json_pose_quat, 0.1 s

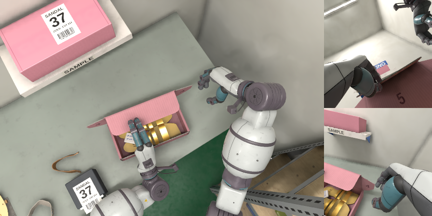R 574 -662 253, 4 34 -94, 99 -12 0, 36, tips 21 30 153, 30 86 155, 6 86 154. L 603 -387 211, 99 -11 -7, -7 0 -100, 1, tips 22 -49 152, 30 -70 155, 7 -72 156. Base. Camera 392 -375 1245, 21 -12 -97, -49 -87 0
{"right": {"position": [0.574, -0.662, 0.253], "rotation": [0.114, -0.736, -0.654, -0.132], "gripper": 0.036, "thumb": [0.021, 0.030, 0.153], "index": [0.030, 0.086, 0.155], "middle": [0.006, 0.086, 0.154]}, "left": {"position": [0.603, -0.387, 0.211], "rotation": [0.453, -0.491, 0.544, -0.508], "gripper": 0.001, "thumb": [0.022, -0.049, 0.152], "index": [0.030, -0.070, 0.155], "middle": [0.007, -0.072, 0.156]}, "base": [0.000, 0.000, 0.000]}

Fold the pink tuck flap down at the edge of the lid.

{"right": {"position": [0.581, -0.664, 0.251], "rotation": [0.116, -0.740, -0.647, -0.141], "thumb": [0.022, 0.029, 0.153]}, "left": {"position": [0.602, -0.387, 0.211], "rotation": [0.390, -0.538, 0.605, -0.438], "gripper": 0.000, "thumb": [0.023, -0.049, 0.152], "index": [0.031, -0.070, 0.155], "middle": [0.008, -0.072, 0.156]}}
